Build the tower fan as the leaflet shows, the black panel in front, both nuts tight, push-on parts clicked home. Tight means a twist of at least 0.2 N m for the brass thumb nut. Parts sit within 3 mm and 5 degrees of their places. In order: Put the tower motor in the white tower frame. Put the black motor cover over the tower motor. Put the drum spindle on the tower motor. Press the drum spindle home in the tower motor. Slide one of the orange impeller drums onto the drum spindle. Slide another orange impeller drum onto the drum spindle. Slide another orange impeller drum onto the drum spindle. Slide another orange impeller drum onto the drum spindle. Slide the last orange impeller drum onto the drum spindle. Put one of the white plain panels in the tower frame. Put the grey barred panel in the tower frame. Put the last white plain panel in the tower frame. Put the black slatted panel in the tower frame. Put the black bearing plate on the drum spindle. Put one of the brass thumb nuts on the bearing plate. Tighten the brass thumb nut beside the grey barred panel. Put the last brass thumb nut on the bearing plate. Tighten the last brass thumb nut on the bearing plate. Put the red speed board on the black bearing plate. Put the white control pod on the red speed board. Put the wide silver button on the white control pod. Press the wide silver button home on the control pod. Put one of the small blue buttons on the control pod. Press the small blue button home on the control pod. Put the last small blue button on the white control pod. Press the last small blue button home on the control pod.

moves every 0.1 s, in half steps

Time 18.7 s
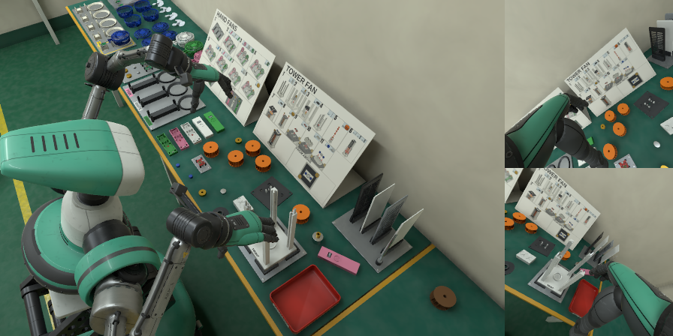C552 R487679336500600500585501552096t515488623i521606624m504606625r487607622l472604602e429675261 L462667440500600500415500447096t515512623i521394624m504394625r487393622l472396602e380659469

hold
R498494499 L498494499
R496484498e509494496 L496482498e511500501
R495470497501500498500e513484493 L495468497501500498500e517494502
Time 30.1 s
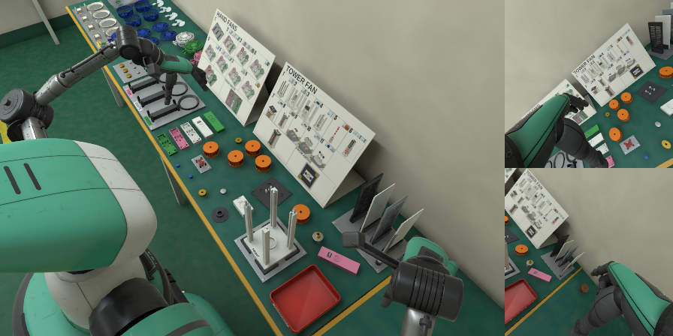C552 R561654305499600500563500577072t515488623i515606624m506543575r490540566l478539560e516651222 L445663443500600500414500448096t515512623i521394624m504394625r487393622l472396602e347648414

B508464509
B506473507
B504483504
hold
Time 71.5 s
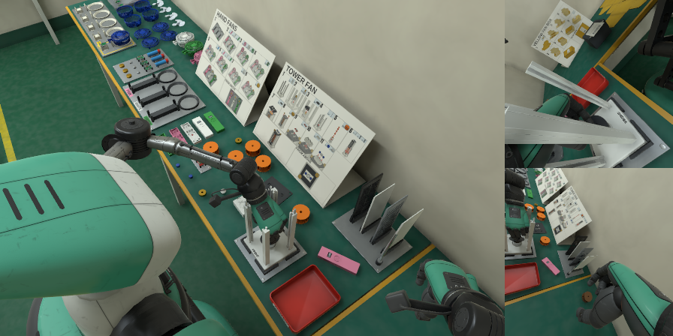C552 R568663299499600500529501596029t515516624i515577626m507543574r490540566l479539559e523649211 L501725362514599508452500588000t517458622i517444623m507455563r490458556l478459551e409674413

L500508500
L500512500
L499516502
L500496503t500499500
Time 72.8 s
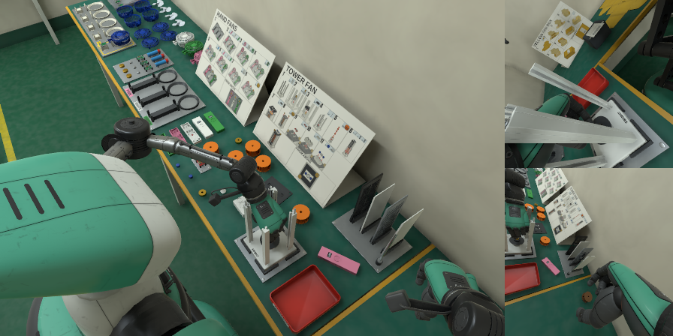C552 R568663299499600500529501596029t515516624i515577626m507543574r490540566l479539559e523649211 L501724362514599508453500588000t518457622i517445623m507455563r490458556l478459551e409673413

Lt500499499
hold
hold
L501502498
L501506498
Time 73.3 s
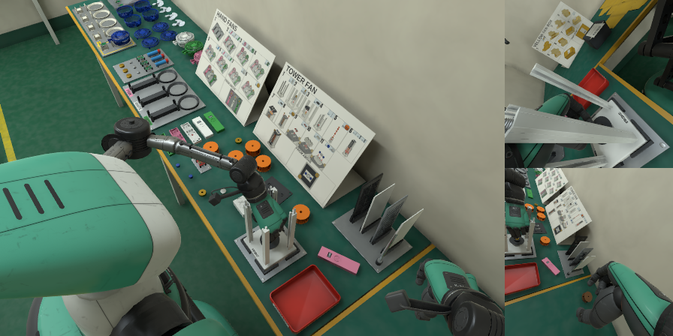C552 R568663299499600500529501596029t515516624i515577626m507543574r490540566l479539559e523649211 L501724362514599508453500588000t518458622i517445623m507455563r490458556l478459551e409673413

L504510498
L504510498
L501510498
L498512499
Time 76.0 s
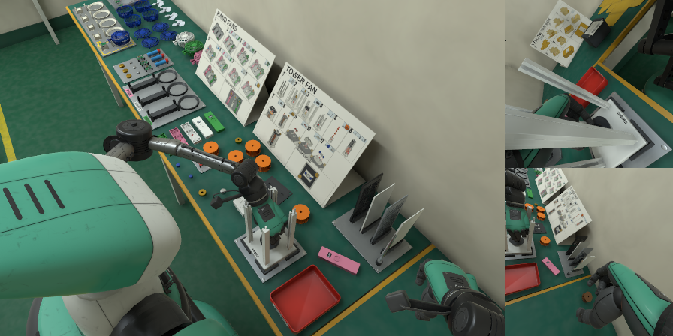C552 R568663299499600500529501596029t515516624i515577626m507543574r490540566l479539559e523649211 L502726361514599508453500588000t517458621i517445623m507455563r490458556l478459551e410675412

L502500501t503499500
L502500504
Lt502499500
L499502502t501500500
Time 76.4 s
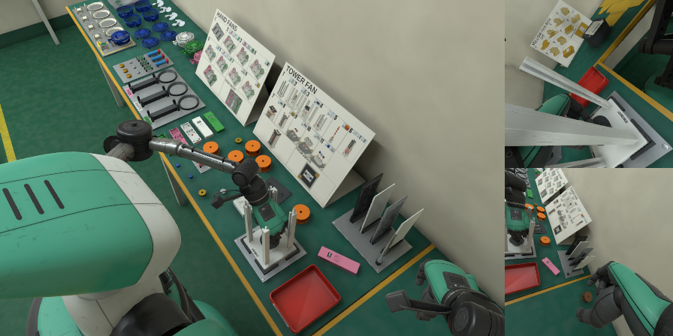C552 R568663299499600500529501596029t515516624i515577626m507543574r490540566l479539559e523649211 L502726362514599508453500588000t518457621i517445623m507455563r490458556l478459551e410675412

L496502502t499500500
hold
L497500500t499500500
hold
Lt501500500
hold
L500502500
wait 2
L499504502
L498502499
L500500500
hold
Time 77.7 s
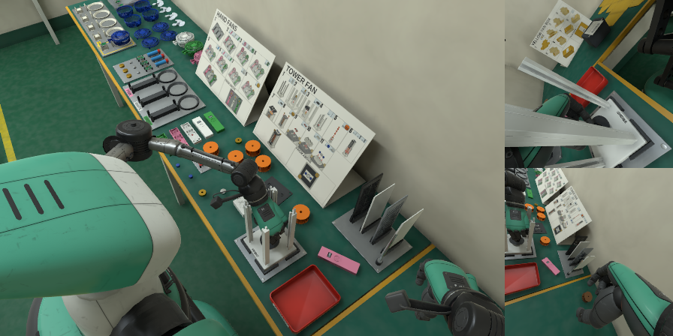C552 R568663299499600500529501596029t515516624i515577626m507543574r490540566l479539559e523649211 L502727362514599508453500588000t517457621i517445623m507455563r490458556l478459551e410675412

L500500500
L498496499
L497498497
L498502499
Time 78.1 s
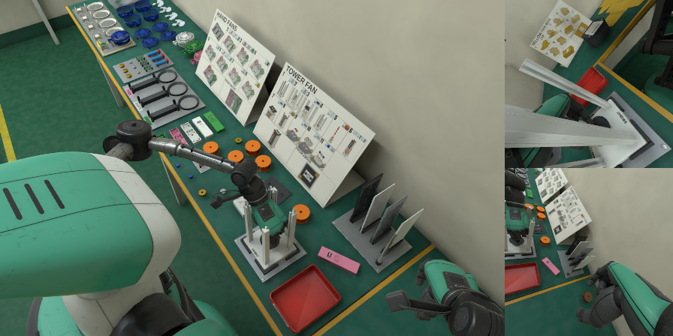C552 R568663299499600500529501596029t515516624i515577626m507543574r490540566l479539559e523649211 L502726362514599508453500588000t517457621i517445623m507455563r490458556l478459551e409675412

hold
L499504502
L498504499
hold
L499502502
L497500503
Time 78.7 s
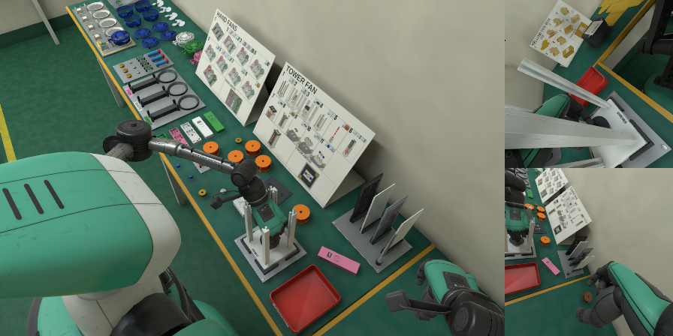C552 R568663299499600500529501596029t515516624i515577626m507543574r490540566l479539559e523649211 L502727362514599508453500588000t516457621i517445623m507455563r490458556l478459551e409675412

L497498503
L497498503t502501500
L500496503
L502498501t503501501
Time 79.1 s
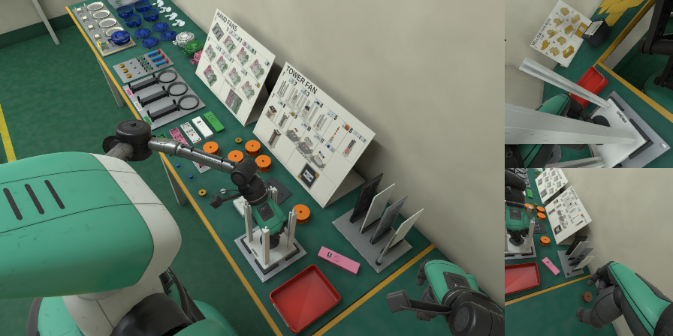C552 R568663299499600500529501596029t515516624i515577626m507543574r490540566l479539559e523649211 L501726362514599508453500588000t517457621i517445623m507455563r490458556l478459551e409675412

L500502500t501500500
L500504500
hold
L500504500
hold
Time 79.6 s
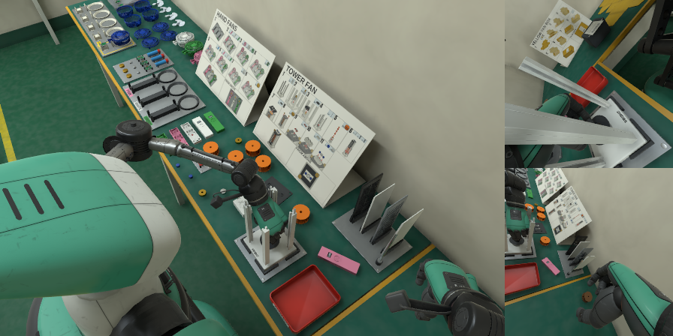C552 R568663299499600500529501596029t515516624i515577626m507543574r490540566l479539559e523649211 L502727362514599508453500588000t517457621i517445623m507455563r490458556l478459551e409675412

L502500501t500500501
L503500500
L501498498
L501498498
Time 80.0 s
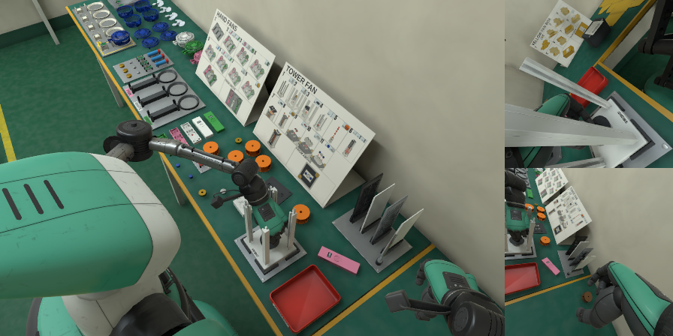C552 R568663299499600500529501596029t515516624i515577626m507543574r490540566l479539559e523649211 L502726362514599508453500588000t517457622i517445623m507455563r490458556l478459551e410675412

hold
L501496498
L497496497
L497498497
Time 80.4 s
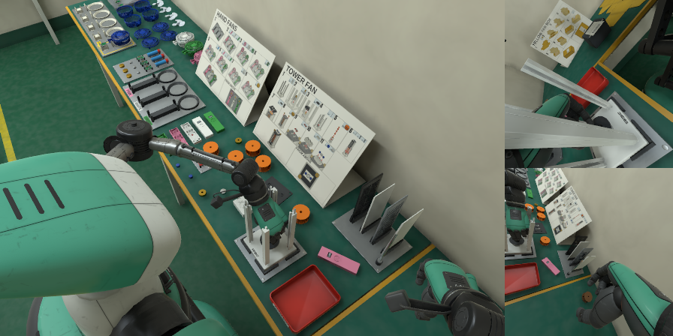C552 R568663299499600500529501596029t515516624i515577626m507543574r490540566l479539559e523649211 L502726362514599508453500588000t517458622i517445623m507455563r490458556l478459551e410675412

L498502499
L501504498
L500504500
L500504500
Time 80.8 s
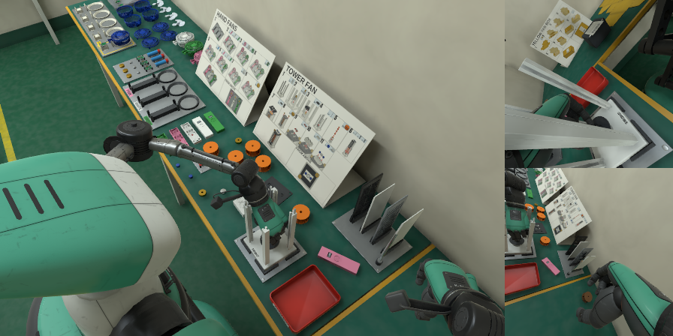C552 R568663299499600500529501596029t515516624i515577626m507543574r490540566l479539559e523649211 L502726361514599508453500588000t517457622i517445623m507455563r490458556l478459551e410675412

L500506500
L498504499
hold
L497500500
hold
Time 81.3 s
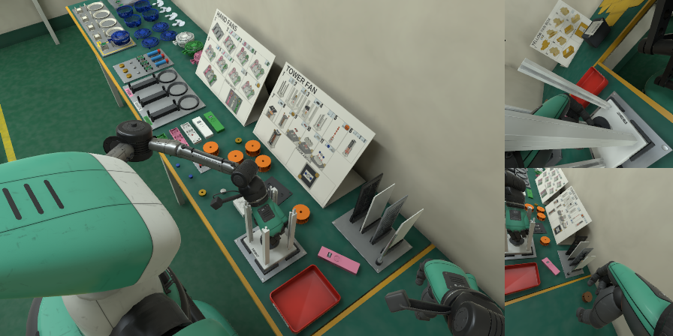C552 R568663299499600500529501596029t515516624i515577626m507543574r490540566l479539559e523649211 L502727361514599508453500588000t516457622i517445623m507455563r490458556l478459551e410675412

L497500500
L494498500
Lt502500500
L497502500
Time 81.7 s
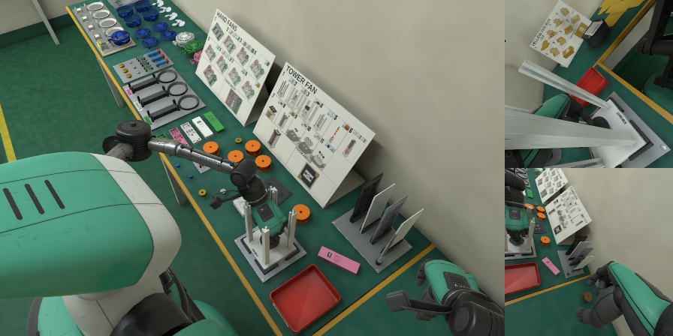C552 R568663299499600500529501596029t515516624i515577626m507543574r490540566l479539559e523649211 L501726361514599508453500588000t516457622i517445623m507455563r490458556l478459551e409675412

L500504500t503500500
L500504500
L500506500t504500500
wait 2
L496500502t504501500
hold
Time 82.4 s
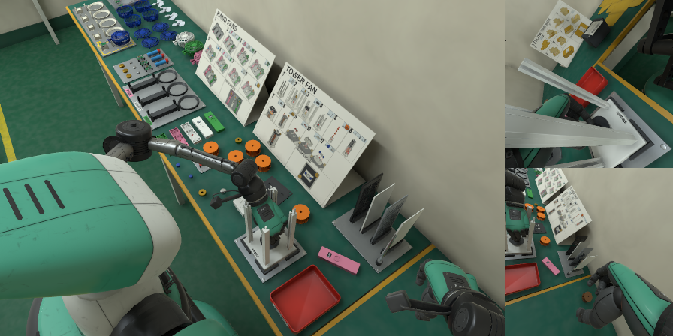C552 R569663299499600500529501596029t515516624i515577626m507543574r490540566l479539559e523649211 L501727362514599508453500588000t517456621i517444623m507455563r490458556l478459551e409675412

L499500502
L499502502t504501501
hold
L498504499
hold
L497504503t503501500
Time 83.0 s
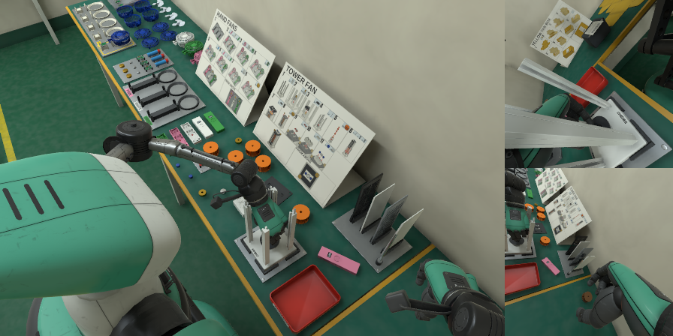C552 R568663299499600500529501596029t515516624i515577626m507543574r490540566l479539559e523649211 L502727362514599508453500588000t517456621i517444623m507455563r490458556l478459551e409675412

L497502503
Lt502501500
hold
L500502500
L500504500
Lt501500501
L499506502
hold
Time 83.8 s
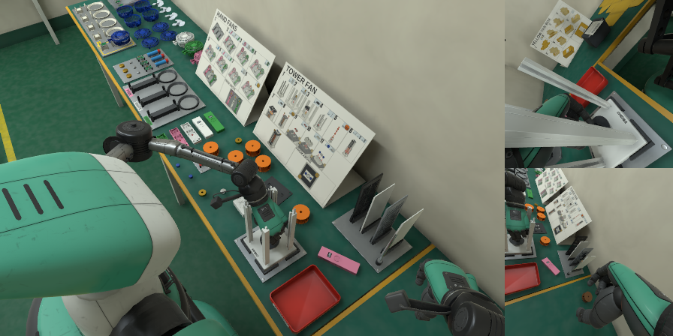C552 R568663299499600500529501596029t515516624i515577626m507543574r490540566l479539559e523649211 L502727362514599508453500588000t517456621i517444623m507455563r490458556l478459551e409676412

hold
L500502503
L500502506t500501500
L499502507
L499498507t500501500
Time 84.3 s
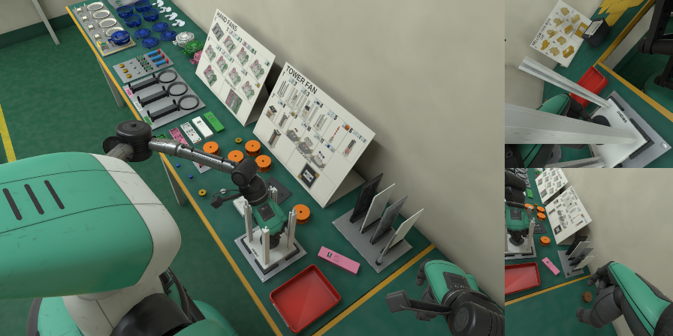C552 R568663299499600500529501596029t515516624i515577626m507543574r490540566l479539559e523649211 L502727362514599508453500588000t517456621i517444623m507455563r490458556l478459551e409675412

L502498504
L502502501
L500504500
L500504500
L500506500
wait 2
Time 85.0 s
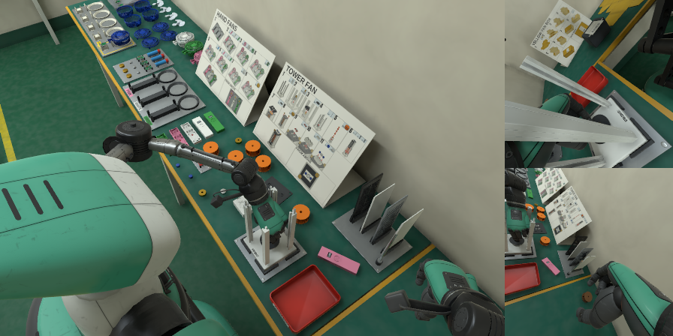C552 R568663299499600500529501596029t515516624i515577626m507543574r490540566l479539559e523649211 L502727362514599508453500588000t517456621i517444623m507455563r490458556l478459551e409676412

L503502500
hold
L501500498
L503500497
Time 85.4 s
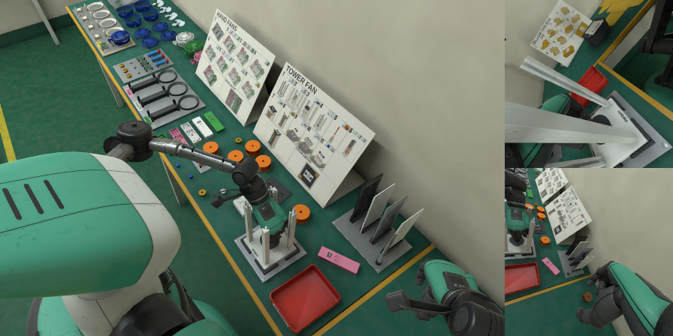C552 R568663299499600500529501596029t515516624i515577626m507543574r490540566l479539559e523649211 L502726362514599508453500588000t517457621i517445623m507455563r490458556l478459551e410676412

Lt499499500
L501498498t499499500
L500496497
L500500497
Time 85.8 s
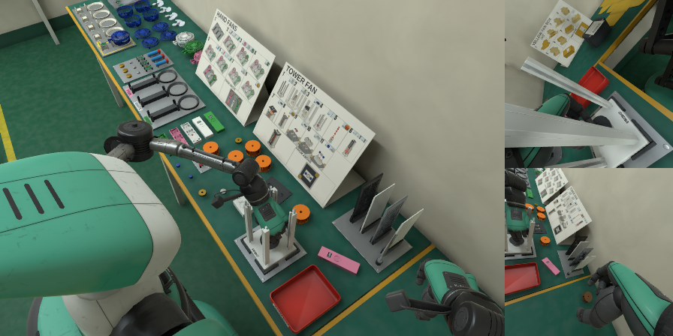C552 R568663299499600500529501596029t515516624i515577626m507543574r490540566l479539559e523649211 L502726362514599508452500588000t517458622i517445623m507455563r490458556l478459551e410676412

L501502498t500499499
L500504500t501499499
L500504500t501499500
L500504500
L498504499502500501500
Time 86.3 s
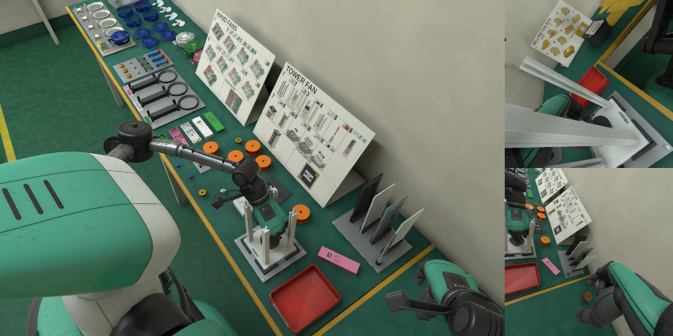C552 R568663299499600500529501596029t515516624i515577626m507543574r490540566l479539559e523649211 L502726362514599508452500588000t517457622i517445623m507455563r490458556l478459551e410676412

hold
L497500497
L500500497
L501502498
hold
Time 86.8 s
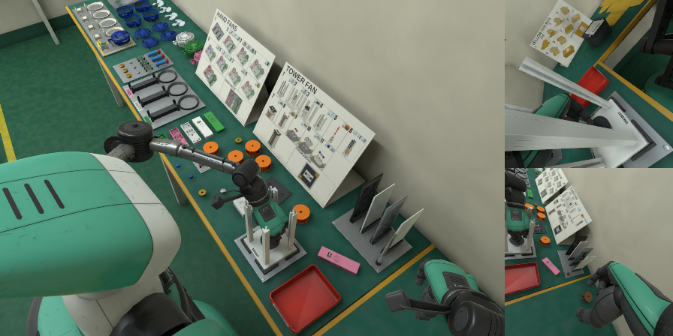C552 R568663299499600500529501596029t515516624i515577626m507543574r490540566l479539559e523649211 L502726361514599508452500588000t517457622i517445623m507455563r490458556l478459551e410676412

L500504500
L500506500t499499499
hold
L498504499
L498502499
Lt500499500
Lt501499500
hold
L500504500
Lt502499500
L497502497
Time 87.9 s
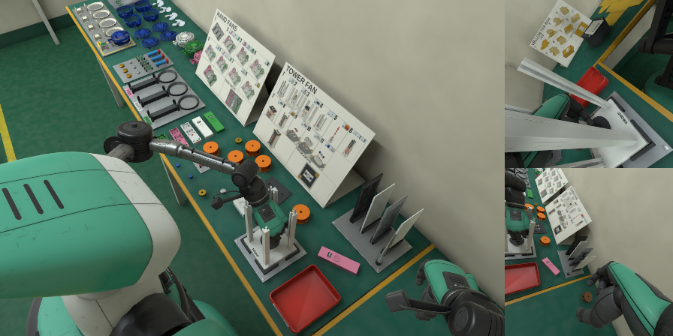C552 R568663299499600500529501596029t515516624i515577626m507543574r490540566l479539559e523649211 L502727361514599508452499588000t516457621i517445623m507455563r490458556l478459551e410676412

L498500499
L500502500t502499500
hold
L498504499
L498506499t502499500
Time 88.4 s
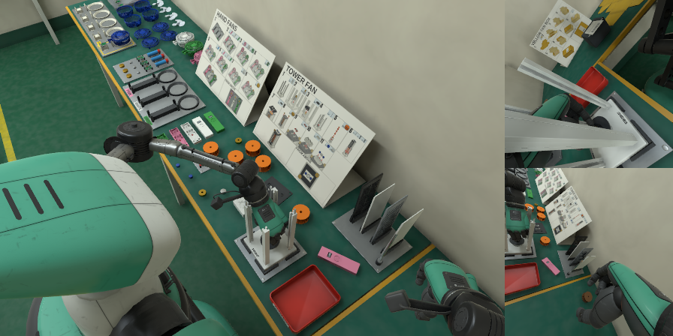C552 R568663299499600500529501596029t515516624i515577626m507543574r490540566l479539559e523649211 L502727361514599508452499588000t517458622i517445623m507455563r490458556l478459551e410676412

hold
L494502498
L493502499
L494500500
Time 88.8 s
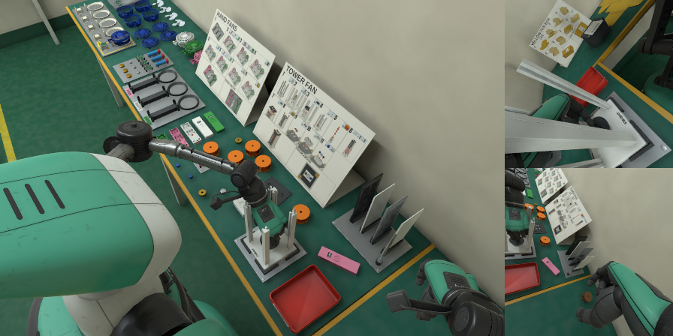C552 R569663299499600500529501596029t515516624i515577626m507543574r490540566l479539559e523649211 L501727361514599508453499588000t516457621i517445623m507455563r490458556l478459551e409676412

L496498499t503500500
L498500499t504500500
hold
L498504499t504500500
Lt504500500
L497504500t505500500
hold
L493500502
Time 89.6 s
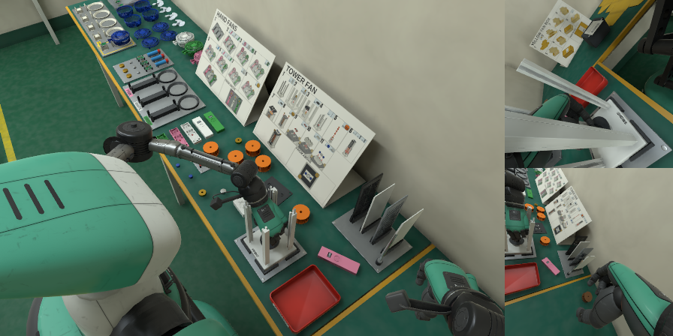C552 R568663299499600500529501596029t515516624i515577626m507543574r490540566l479539559e523649211 L502727361514599508452499588000t517457621i517445623m507455563r490458556l478459551e409676412

L494500500
L497502500
L500504500
hold
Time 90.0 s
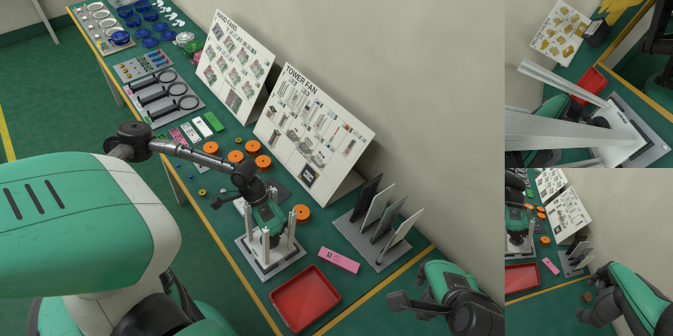C552 R568663299499600500529501596029t515516624i515577626m507543574r490540566l479539559e523649211 L502727361514599508452499588000t517457621i517445623m507455563r490458556l478459551e410676412

L497506500
L494504500
L495502503t503501500
L497502503
L499502502
hold
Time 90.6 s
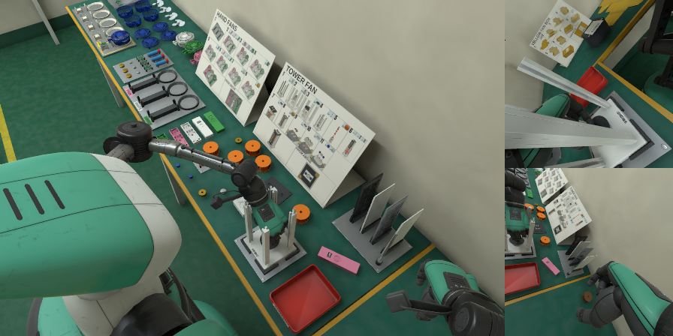C552 R568663299499600500529501596029t515516624i515577626m507543574r490540566l479539559e523649211 L502727362514599508452499588000t518456621i517444623m507455563r490458556l478459551e409676412

L499504502t502501501
hold
L499506502t501501501
hold
hold
L500504500t500501500
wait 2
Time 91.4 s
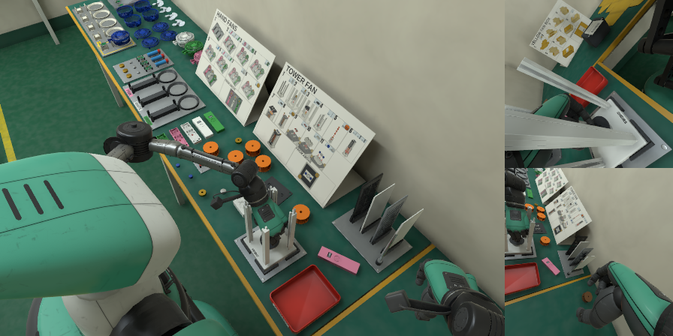C552 R568663299499600500529501596029t515516624i515577626m507543574r490540566l479539559e523649211 L502727361514599508452499588000t517457621i517444623m507455563r490458556l478459551e410676412

hold
L499502502
L497502503
L495500506
L496498507
L495500506
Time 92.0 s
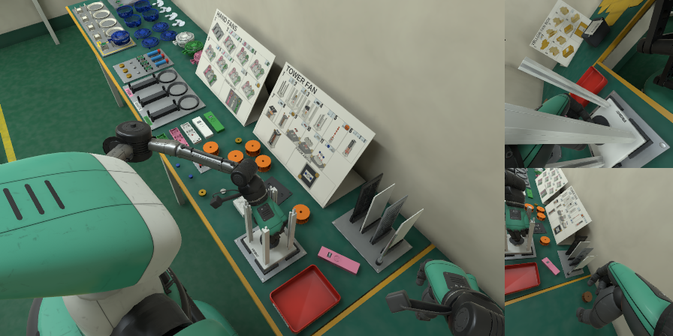C552 R569663299499600500529501596029t515516624i515577626m507543574r490540566l479539559e523649211 L501727362513599508453499588000t517456620i517444623m507455563r490458556l478459551e409676412

L496498505t501501501
L500498500
L503502500
hold
L500506500t501500500
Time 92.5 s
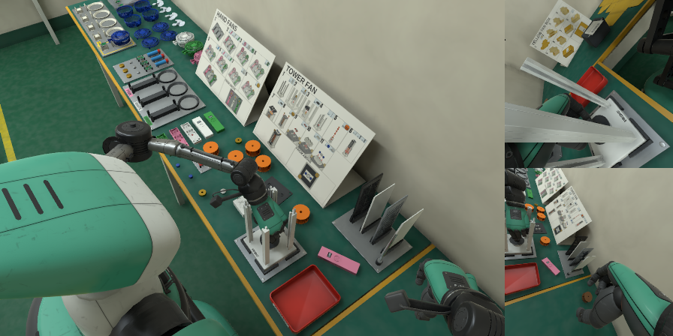C552 R568663299499600500529501596029t515516624i515577626m507543574r490540566l479539559e523649211 L501726362513599508452499588000t517457621i517445623m507455563r490458556l478459551e409676412

hold
L499504502
L500500503
L503500503
hold
L502498501t499500500
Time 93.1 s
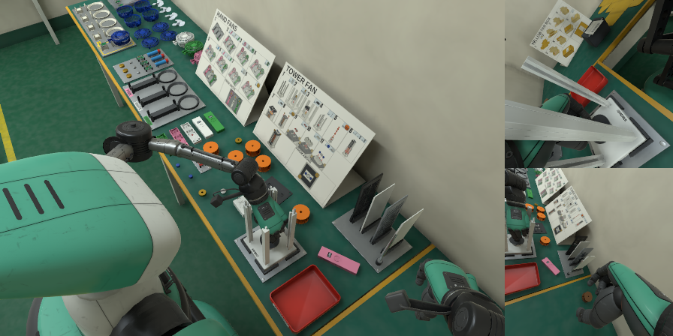C552 R568663299499600500529501596029t515516624i515577626m507543574r490540566l479539559e523649211 L502726363513599508453499588000t518457621i517445623m507455563r490458556l478459551e409676412

hold
L504496498t499499500
L504496498t500499500
hold
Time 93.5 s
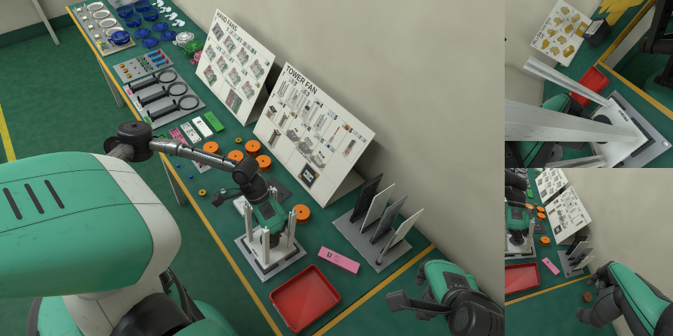C552 R568663299499600500529501596029t515516624i515577626m507543574r490540566l479539559e523649211 L502726363513599508453499588000t517458622i517445623m507455563r490458556l478459551e410676412

hold
L497490497
L494482495
L494484495
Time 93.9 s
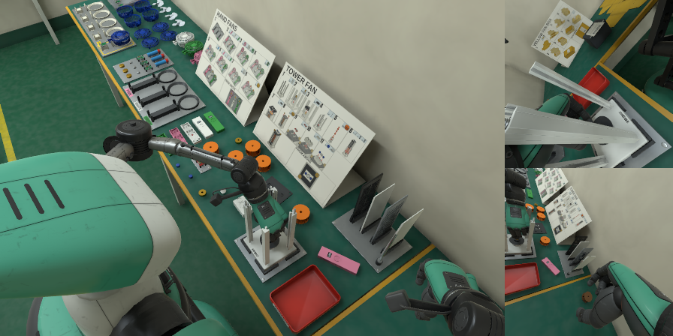C552 R568663299499600500529501596029t515516624i515577626m507543574r490540566l479539559e523649211 L502723362514599508452499588000t517458622i517445623m507455563r490458556l478459551e410675412

hold
hold
hold
L502502501
L500506503498498499500
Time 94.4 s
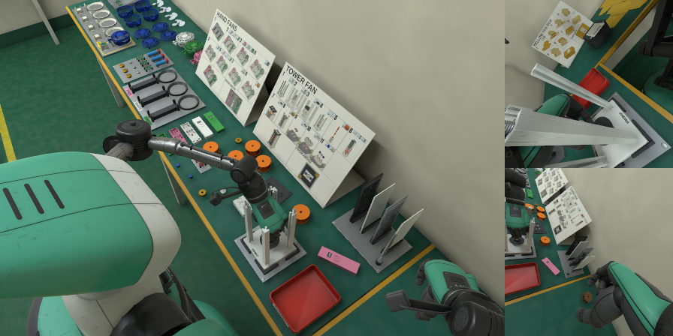C552 R568663299499600500529501596029t515516624i515577626m507543574r490540566l479539559e523649211 L502723362513599508452499588000t517458622i517445623m507455563r490458556l478459551e409675413

L497508503
L497510503
L499512502
L500512500
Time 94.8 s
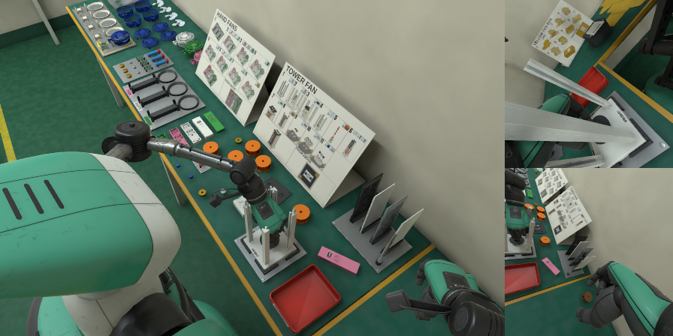C552 R568663299499600500529501596029t515516624i515577626m507543574r490540566l479539559e523649211 L501726363514599508452500588000t517458622i517445623m507455563r490458556l478459551e408676412

L500510500
L500510500
L500500500
hold
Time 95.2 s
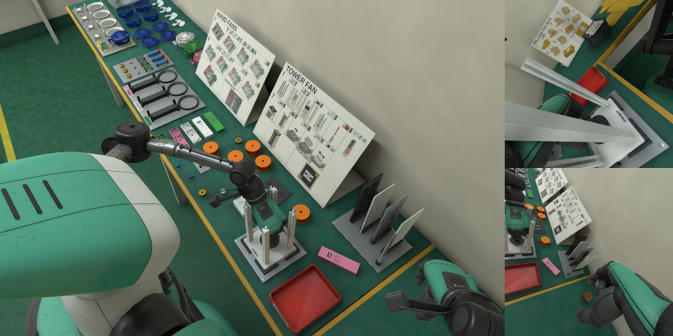C552 R568663299499600500529501596029t515516624i515577626m507543574r490540566l479539559e523649211 L501726363514599508452500588000t517458622i517445623m507455563r490458556l478459551e408676412

hold
hold
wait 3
L502500501t499499499
L503500503
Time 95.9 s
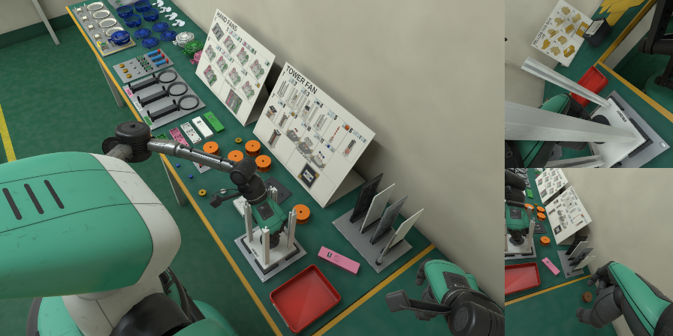C552 R568663299499600500529501596029t515516624i515577626m507543574r490540566l479539559e523649211 L501726363514599508452500588000t517458621i517445623m507455563r490458556l478459551e409676412

L500502503
Lt500499500
L496500502t501499500
L494500500
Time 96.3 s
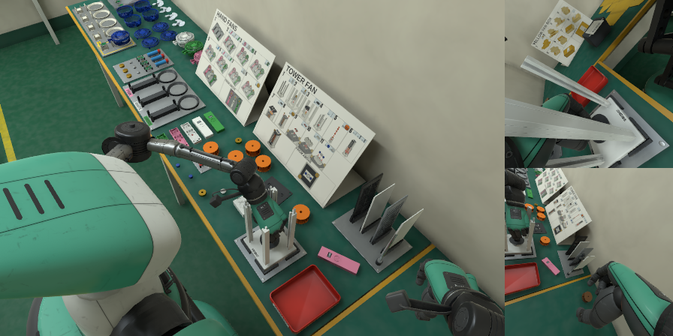C552 R568663299499600500529501596029t515516624i515577626m507543574r490540566l479539559e523649211 L501726363514599508452500588000t517458621i517444623m507455563r490458556l478459551e408676412

L496500499
L497502497
L498502496
L498502496
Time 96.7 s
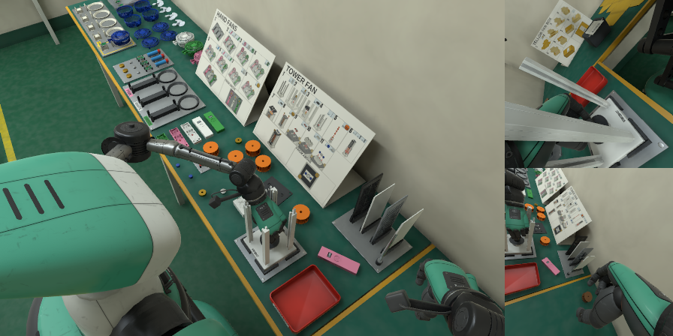C552 R568663299499600500529501596029t515516624i515577626m507543574r490540566l479539559e523649211 L501727362514599508452500588000t517458622i517445623m507455563r490458556l478459551e408676412

L501502496
L503502497
L504502498
L506502500
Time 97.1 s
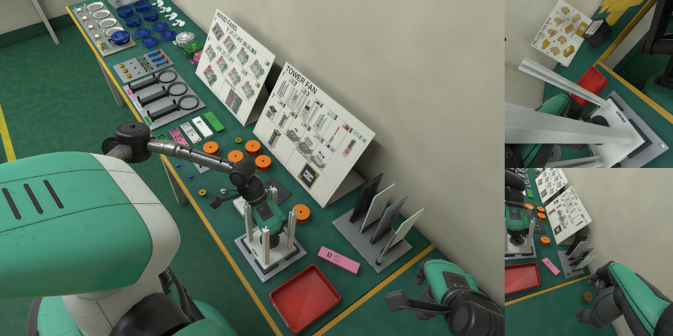C552 R568663299499600500529501596029t515516624i515577626m507543574r490540566l479539559e523649211 L501727362514599508452500588000t517459622i517446623m507455563r490458556l478459551e408676412

L504500501
L504500501t499497499
L503500503t498497499
hold
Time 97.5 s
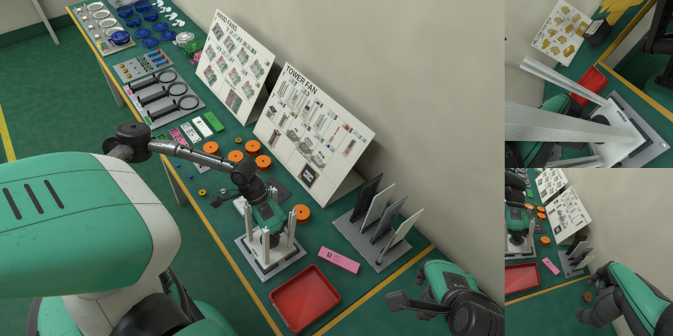C552 R568663299499600500529501596029t515516624i515577626m507543574r490540566l479539559e523649211 L502727363514599508452500588000t517459622i517446623m507455563r490458556l478459551e409676412

L499500502t498497499
L497500500t500498500
Lt501498500
L498500499
hold
hold
L500502500t502499499
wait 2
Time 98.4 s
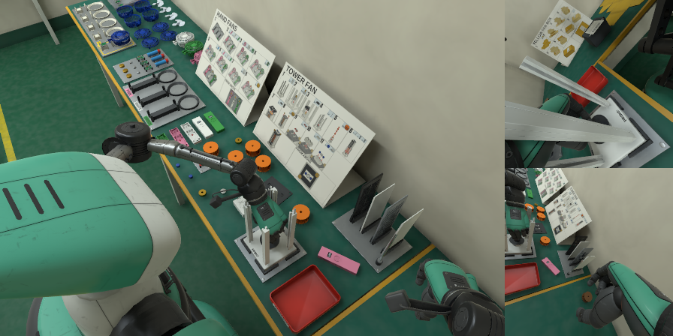C552 R568663299499600500529501596029t515516624i515577626m507543574r490540566l479539559e523649211 L501727363514599508452500588000t517459622i517446622m507455563r490458556l478459551e408677412

L498504499
L500502500
L500500500t501498500
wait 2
L498498499
hold
L498496499
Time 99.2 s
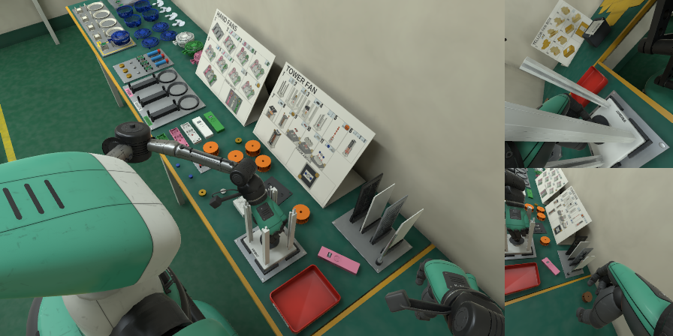C552 R568663299499600500529501596029t515516624i515577626m507543574r490540566l479539559e523649211 L501726362514599508452500588000t517459622i517446623m507455563r490458556l478459551e408676412

L500494500
L500492500
L500494500
L500494500
